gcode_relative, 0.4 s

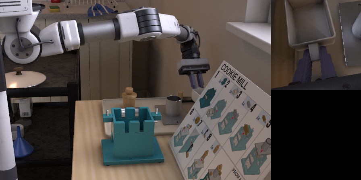R 846 -99 74, -20 -60 -77, -95 31 1, 15. Base. Camera -74 -1032 554, 53 77 -35, 83 -56 2

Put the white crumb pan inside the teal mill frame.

G91 G1 X-8.5 Y0.2 Z28.6 A0.1 B0.0 C16.5 S0.0
